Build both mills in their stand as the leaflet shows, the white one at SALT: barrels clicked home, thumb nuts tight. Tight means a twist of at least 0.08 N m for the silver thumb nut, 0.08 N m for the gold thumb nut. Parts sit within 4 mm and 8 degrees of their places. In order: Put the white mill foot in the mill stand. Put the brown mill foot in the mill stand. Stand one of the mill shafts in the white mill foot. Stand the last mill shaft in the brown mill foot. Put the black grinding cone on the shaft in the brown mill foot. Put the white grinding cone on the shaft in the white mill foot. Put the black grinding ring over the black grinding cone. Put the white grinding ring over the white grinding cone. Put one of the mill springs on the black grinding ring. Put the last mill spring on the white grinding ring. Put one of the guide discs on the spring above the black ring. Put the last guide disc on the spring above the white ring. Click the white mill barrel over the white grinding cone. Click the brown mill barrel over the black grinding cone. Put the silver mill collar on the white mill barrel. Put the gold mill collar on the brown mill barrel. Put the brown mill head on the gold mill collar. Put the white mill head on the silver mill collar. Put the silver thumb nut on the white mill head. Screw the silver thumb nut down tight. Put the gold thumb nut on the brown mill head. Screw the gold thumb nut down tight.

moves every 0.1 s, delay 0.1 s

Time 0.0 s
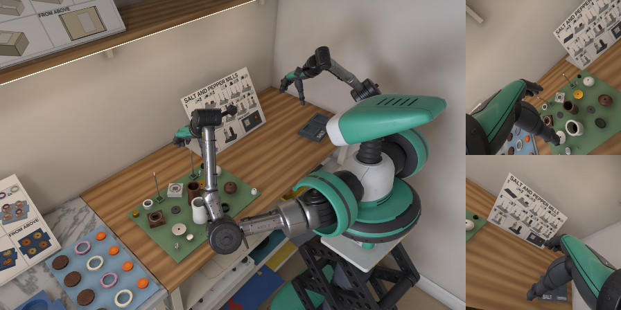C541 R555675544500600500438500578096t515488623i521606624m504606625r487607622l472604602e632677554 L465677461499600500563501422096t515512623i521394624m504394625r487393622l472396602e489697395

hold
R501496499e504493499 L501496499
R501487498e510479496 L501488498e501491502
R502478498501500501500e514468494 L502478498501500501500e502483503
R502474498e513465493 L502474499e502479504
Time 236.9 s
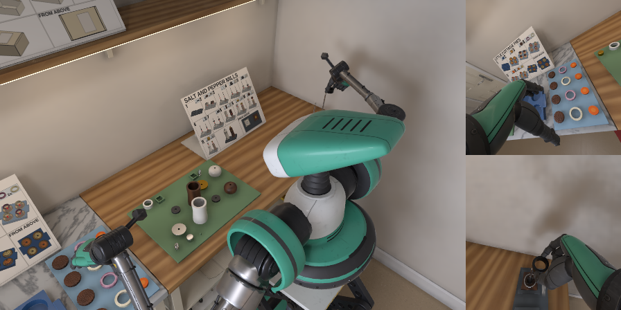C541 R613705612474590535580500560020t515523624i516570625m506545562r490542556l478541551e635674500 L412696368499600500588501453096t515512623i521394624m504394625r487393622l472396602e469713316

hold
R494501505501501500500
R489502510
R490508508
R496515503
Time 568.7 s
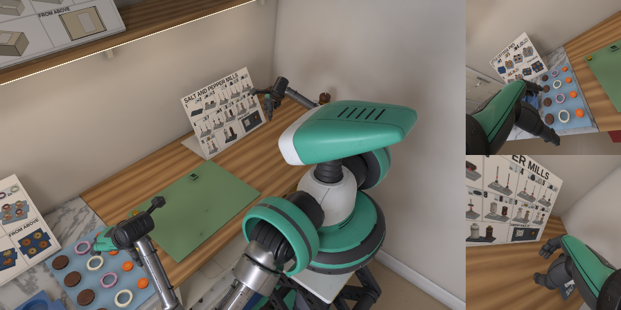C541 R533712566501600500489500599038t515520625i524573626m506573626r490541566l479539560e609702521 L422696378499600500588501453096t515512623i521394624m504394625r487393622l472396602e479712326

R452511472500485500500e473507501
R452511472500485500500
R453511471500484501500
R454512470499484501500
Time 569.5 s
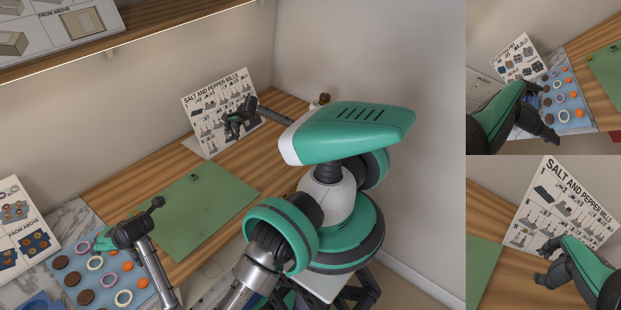C541 R493722542500600500446500584038t515520625i524573626m506573626r490541566l479539560e585708518 L422696378499600500588501453096t515512623i521394624m504394625r487393622l472396602e479713326

R457512466500485500500
R458512465500484501500e473500490
R458512465500484501500
R459513464500485501500
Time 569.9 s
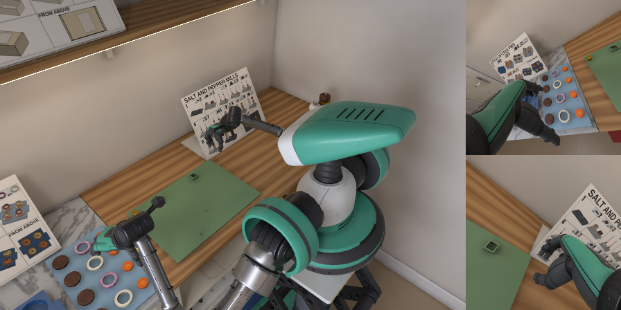C541 R475727527501600500429501570038t515520625i524573626m506573626r490541566l479539560e572710513 L422696378499600500588501453096t515512623i521394624m504394625r487393622l472396602e479713326

R459513463500485501500
R459513463500485501500
R459513463500485501500
R460513463500485501500
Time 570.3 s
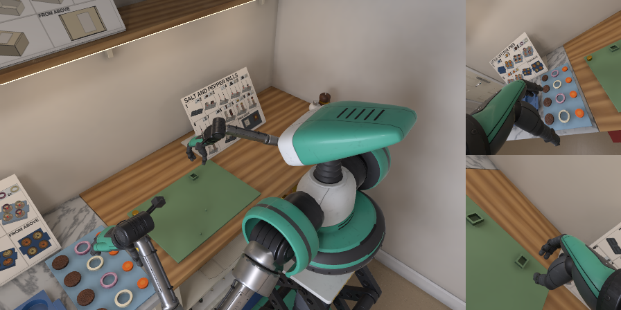C541 R457733512501600500415501552038t515520625i524573626m506573626r490541566l479539560e559709506 L422696378499600500588501453096t515512623i521394624m504394625r487393622l472396602e479713326

R460513464500485501500
R460512464500485501500
R466510469500487501500e475486480
R475508477500490501500e482484487
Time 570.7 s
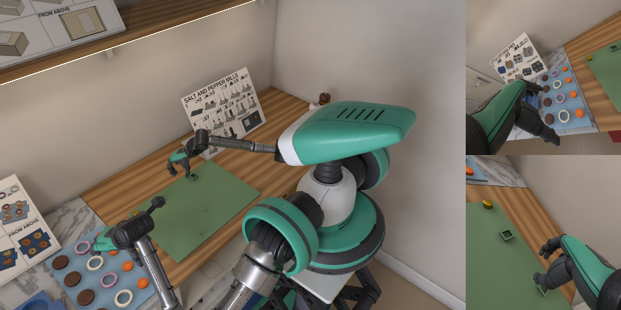C541 R440738496501600500405501532038t515520625i524573626m506573626r490541566l479539560e546707496 L422696378499600500588501453096t515512623i521394624m504394625r487393622l472396602e479713326

R486504488499495501500e490489494
R495501496499498501500
hold
hold
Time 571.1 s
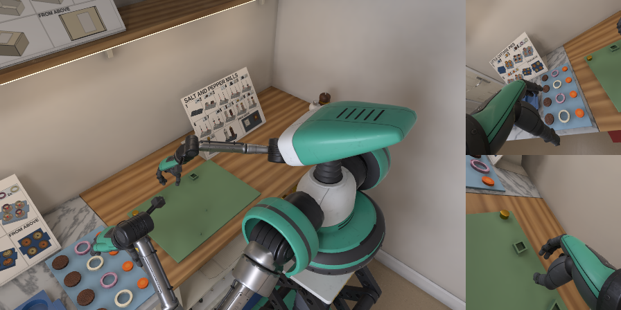C541 R433740489501600500403500523038t515520625i524573626m506573626r490541566l479539560e541702492 L422696378499600500588501453096t515512623i521394624m504394625r487393622l472396602e479713326

hold
R500500500
B500501500
B500506500
B500516500
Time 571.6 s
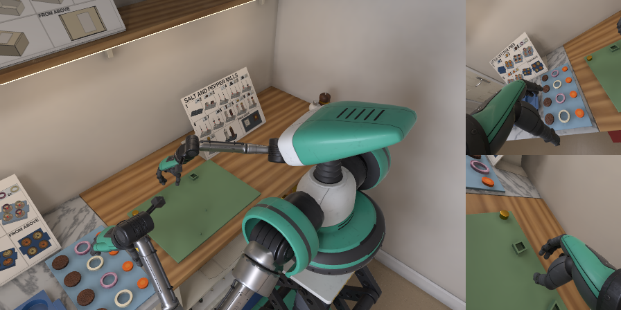C541 R433740489500600500403500523038t515520625i524573626m506573626r490541566l479539560e541702492 L422696378499600500588501453096t515512623i521394624m504394625r487393622l472396602e479713326

B500528500
B500537500
B500544500
B500548500
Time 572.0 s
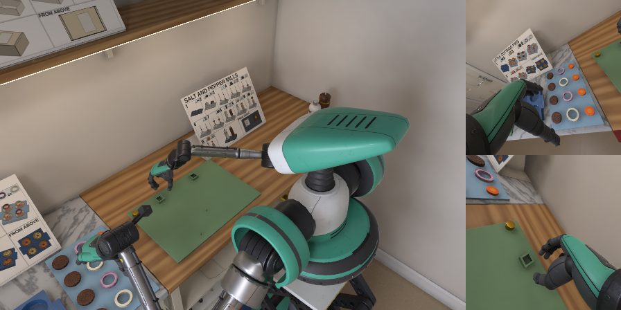C541 R424740480500600500403500523038t515520625i524573626m506573626r490541566l479539560e534702485 L413696369499600500588501453096t515512623i521394624m504394625r487393622l472396602e472713319

B500550500
B500548500
B500544500
B500538500
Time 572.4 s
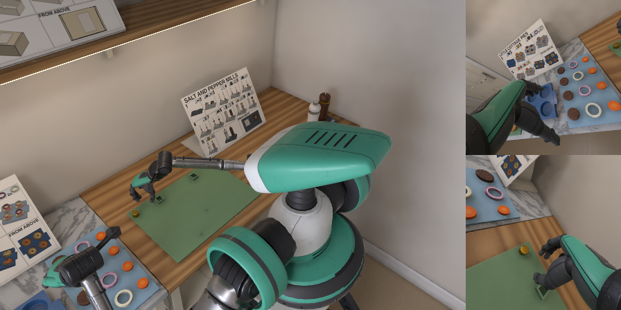C541 R410740465500600500403500523038t515520625i524573626m506573626r490541566l479539560e519702470 L399696354499600500588501453096t515512623i521394624m504394625r487393622l472396602e458713304

B500530500
B500519500
hold
hold
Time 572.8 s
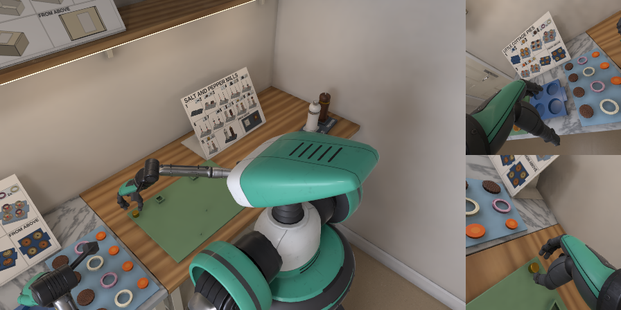C541 R402741457500600500403500523038t515520625i524573626m506573626r490541566l479539560e511702460 L391696346499600500588501453096t515512623i521394624m504394625r487393622l472396602e449713295

hold
hold
hold
hold
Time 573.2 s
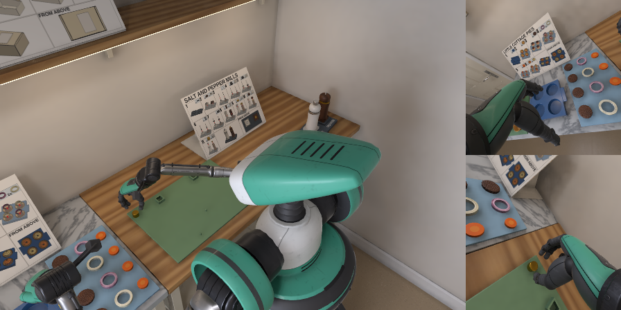C541 R403740458500600500403500523038t515520625i524573626m506573626r490541566l479539560e511702460 L392696347499600500588501453096t515512623i521394624m504394625r487393622l472396602e449713294

hold
hold
hold
hold
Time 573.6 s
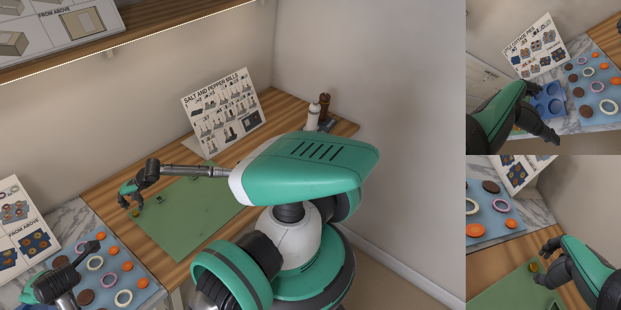C541 R403740458500600500403500523038t515520625i524573626m506573626r490541566l479539560e510702460 L392696347499600500588501453096t515512623i521394624m504394625r487393622l472396602e449713294

hold
R500499499
Re500496503
hold
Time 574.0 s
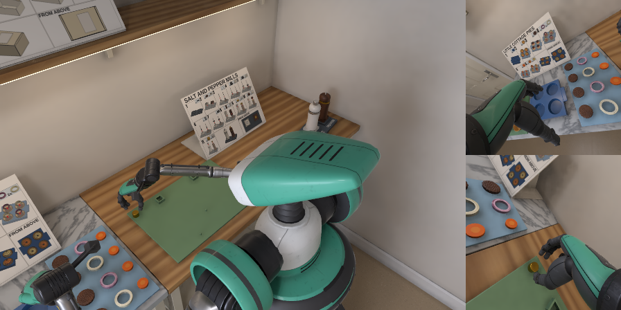C541 R403740457500600500403500523038t515520625i524573626m506573626r490541566l479539560e511702460 L392696346499600500588501453096t515512623i521394624m504394625r487393622l472396602e449713294

R501499500
hold
hold
hold
R500508500e500499501
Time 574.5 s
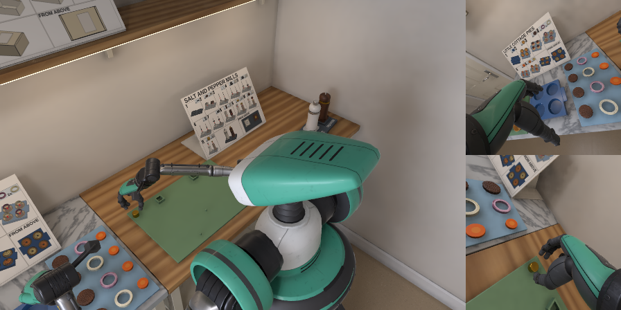C541 R403740457500600500403500523038t515520625i524573626m506573626r490541566l479539560e511701461 L392696346499600500588501453096t515512623i521394624m504394625r487393622l472396602e449713294

R499516500e500498501
R499519500e500498502
R500516500e500498502
R500513500e501498502
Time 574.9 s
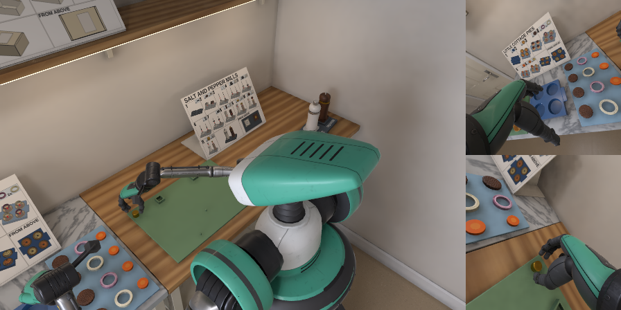C541 R402745457500600500403500523038t515520625i524573626m506573626r490541566l479539560e511700462 L392696346499600500588501453096t515512623i521394624m504394625r487393622l472396602e449713294

R500510499e500498501
R501507500
hold
R500500500
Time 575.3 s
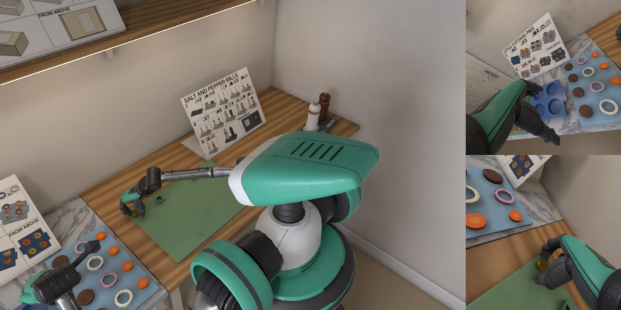C541 R403750457500600500403500523038t515520625i524573626m506573626r490541566l479539560e511700462 L392696346499600500588501453096t515512623i521394624m504394625r487393622l472396602e449713294

hold
Rm500501500
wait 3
Rt500505500i500496500m500497500
Rt500507500i500494500m500495500
Ri500494500m500495500
Rt500506500i500494500m500495500
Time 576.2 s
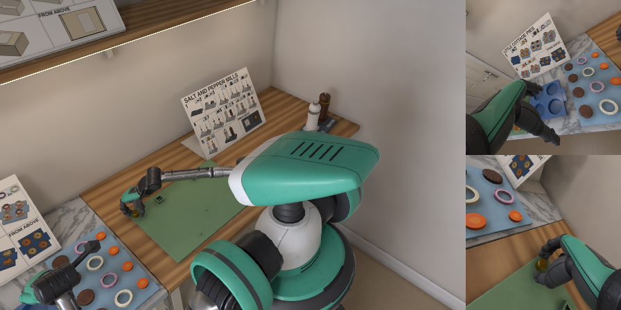C541 R402750457500600500403500523034t515522625i524572626m506572625r490541566l479539560e511700462 L392696346499600500588501453096t515512623i521394624m504394625r487393622l472396602e449713294

Rt500505500i500494500m500495500
Rt500505500i500494500m500495500
R500499500t500505500i500493500m500494500
R500497500t500501499i500493499m500499499
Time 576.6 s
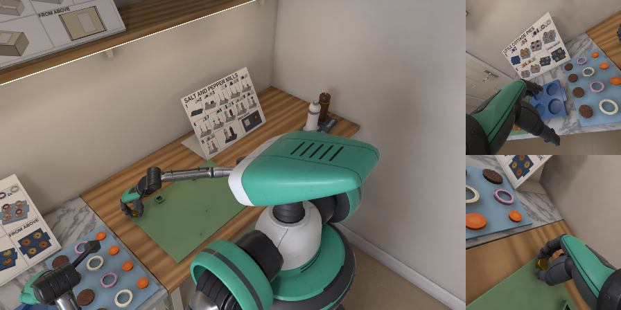C541 R402750457500600500403500523020t515529625i524563626m506565626r490541566l479539560e511700462 L392696346499600500588501453096t515512623i521394624m504394625r487393622l472396602e449713294

R500494500t500505499i500498499m500498499
R500488500t501510497i499498498m500497498r500500499l500500499
R500484500t501512497i499498499m500496499r500500497l500500497
R500480500i499496499m500495498
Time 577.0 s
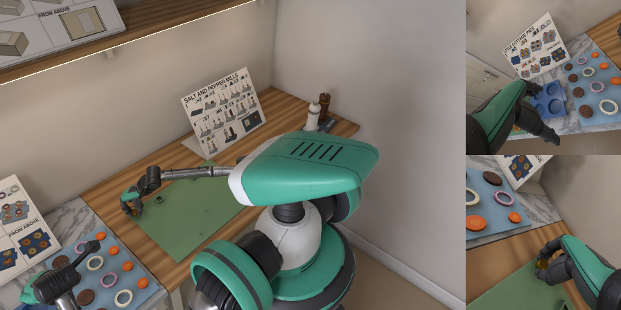C541 R402748457500600500403500523017t515530625i524561625m507564625r490541566l479539560e511699463 L392696346499600500588501453096t515512623i521394624m504394625r487393622l472396602e449713294

R501479500t501509498r500500497l501500497
R501485501r500500497l501500498
R500494501l500500498
Rr500500497l500500498
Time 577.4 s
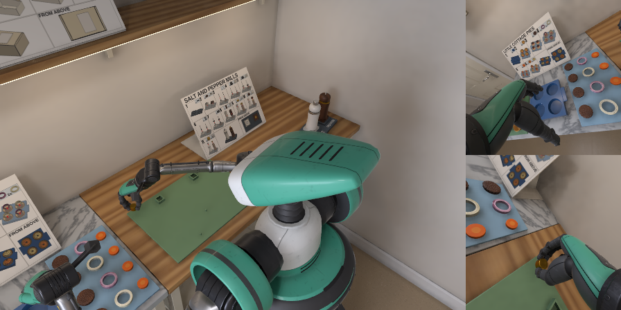C541 R403740457500600500403500523017t515531625i524561626m507564625r490540562l479540556e511696464 L392696346499600500588501453096t515512623i521394624m504394625r487393622l472396602e449713294

hold
Rr500500497l500501498
hold
R504498505
R511495514500501500500r499501499l500501499
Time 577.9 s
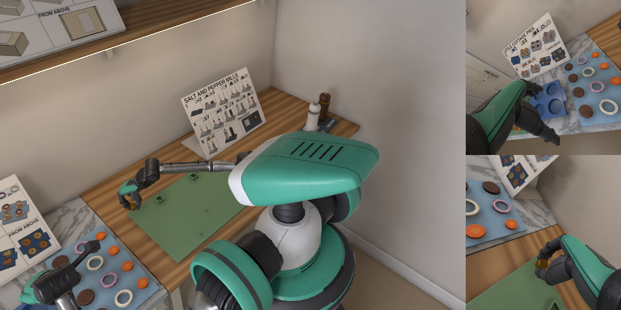C541 R402740457500600500403500523017t515531625i524561626m507564625r491540558l479540553e510696464 L392696346499600500588501453096t515512623i521394624m504394625r487393622l472396602e449713294

R521492525500502500500
R529489535500503500500e528499529
R534487542500503500500t500510497r500502499l500500499
R535485544500503500500t500511497i499495498m499494498
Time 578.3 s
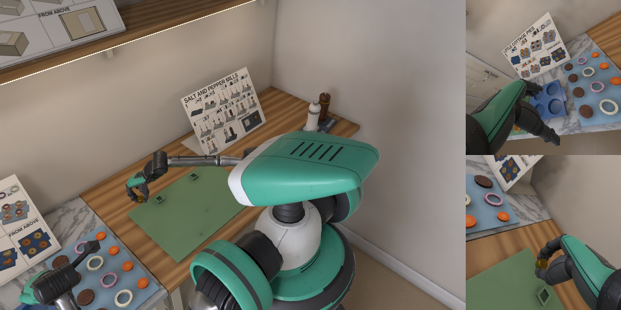C541 R410737467500600500403500526017t515531625i524561626m507564625r490541557l478541552e518697472 L392696346499600500588501453096t515512623i521394624m504394625r487393622l472396602e449713294

R535486543499503499500t501512497i499494498
R535486543499503499500r500501499
R535486543500503500500m500493498
R535486544500503500500l500501500e532493518
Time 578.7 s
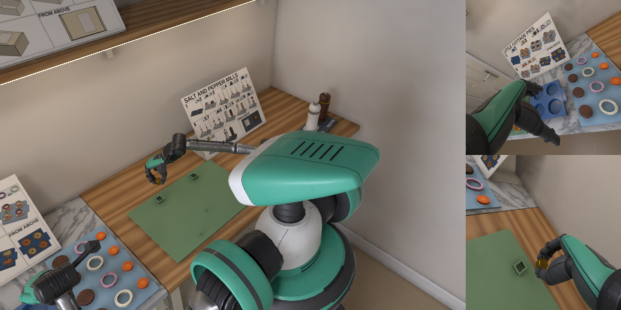C541 R425731485500600500405500530016t515531625i524560625m506564625r490543556l478541551e532696483 L392696346499600500588501453096t515512623i521394624m504394625r487393622l472396602e449713294

R535486543500504499500t500510497i499495499m500494498e531491516
R535486543500504499500t500512497e529492513
R536486542500503499500t500509498i499496499m500495498e529494510
R537486542500503500500e529493509
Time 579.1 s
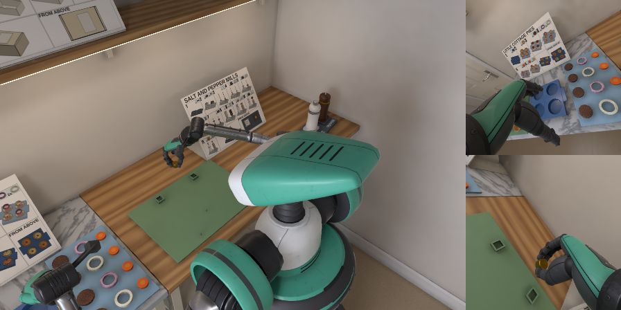C541 R440726503500600500406500535016t515531625i524560626m506564626r490543556l478542551e546694490 L392696347499600500588501453096t515512623i521394624m504394625r487393622l472396602e449713294

R538486541500503500500
R539487539499503500500
R541487537499504500500
R543488536500504500500
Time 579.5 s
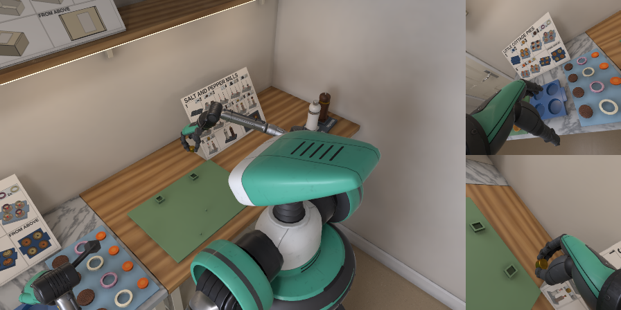C541 R455720521500600500408500539016t515531625i524560626m506564626r490543556l478542551e558691493 L392696346499600500588501453096t515512623i521394624m504394625r487393622l472396602e449713294

R544488535500503499500
R545487533500503499500
R546487531500504500500e530490500
R547488530500504500500e531490498
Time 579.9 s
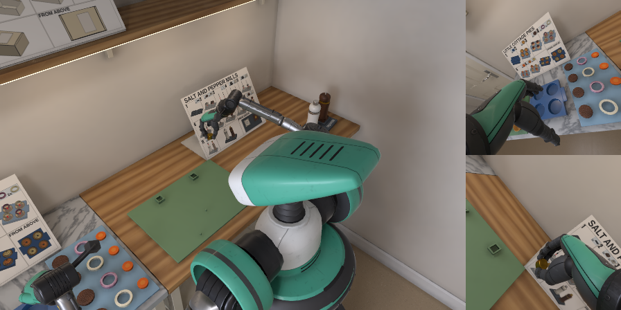C541 R474715535500600500410500543016t515531625i524560626m506564626r490543556l478542551e571689494 L392696346499600500588501453096t515512623i521394624m504394625r487393622l472396602e449713294

R548489528500504500500e529491497
R549489526500503500500
R551490524500503499500
R552490523500504499500
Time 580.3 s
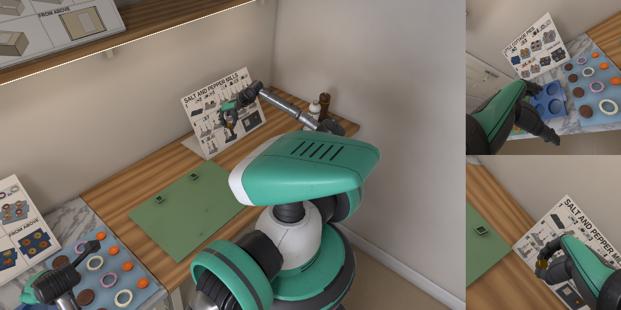C541 R494710547500600500412499548016t515531625i524560626m506564626r490543556l478542551e583685493 L392696347499600500588501453096t515512623i521394624m504394625r487393622l472396602e449713294

R552490521500504500500
R553490520499503500500
R553491519499503500500
R553491518500503500500
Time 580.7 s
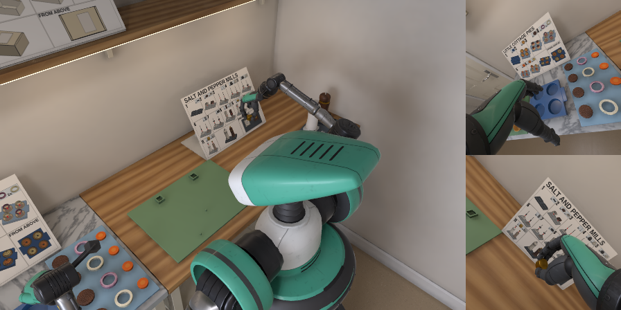C541 R516706557500600500415500553016t515531625i524560626m506564626r490543556l478542551e595682489 L392696346499600500588501453096t515512623i521394624m504394625r487393622l472396602e449713294

R553491517500504500500
R554491517500504499500
R554491518500503499500
R554491518500503500500
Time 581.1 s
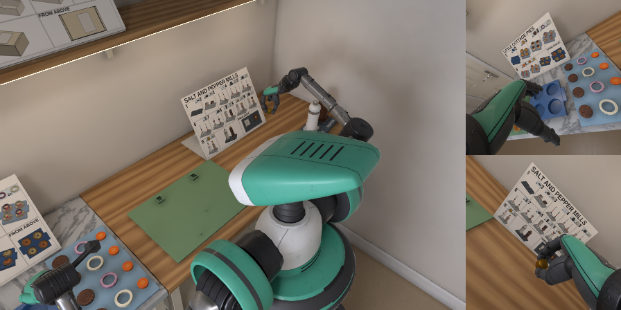C541 R538702564500600500418500557016t515531625i524560626m506564626r490543556l478542551e603678485 L392696346499600500588501453096t515512623i521394624m504394625r487393622l472396602e449713294

R553491518500504500500
R552491517500504500500
R545493515500503499500
R534494511
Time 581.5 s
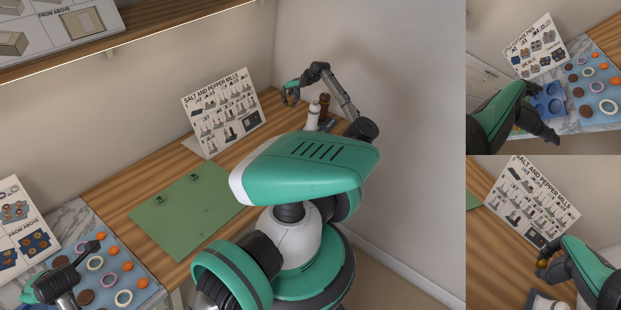C541 R561699572499600500421500561016t515531625i524560626m506564626r490543556l478542551e606676484 L392696346499600500588501453096t515512623i521394624m504394625r487393622l472396602e449713294

R520497506500501499500t500510497m500494498
R508498503t500509497m500495498
R502499501
hold
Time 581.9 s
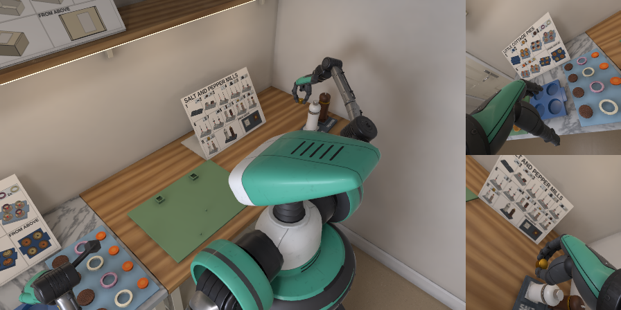C541 R571697575500600500422500563016t515531625i524560626m506564626r490543556l478542551e604676485 L392696347499600500588501453096t515512623i521394624m504394625r487393622l472396602e449713294

hold
B500498500
B500491500
B500480500
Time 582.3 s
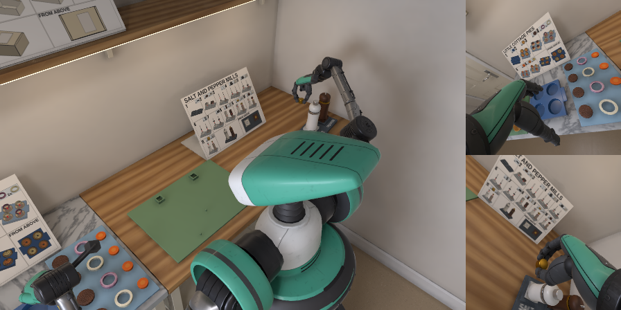C541 R571697575500600500422500563016t515531624i524560626m506564626r490543556l478542551e604676485 L392696347499600500588501453096t515512623i521394624m504394625r487393622l472396602e449713295

B500470500
R504503504499500501500 B500461500
B500454500
R501501501 B500449500
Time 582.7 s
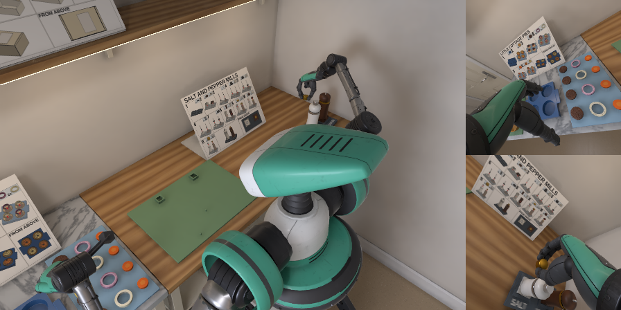C541 R579697584500600500422500563016t515531624i524560626m506564626r490543556l478542551e612676493 L399696355499600500588501453096t515512623i521394624m504394625r487393622l472396602e457713303

B500447500
B500446500
B500447500
B500451500
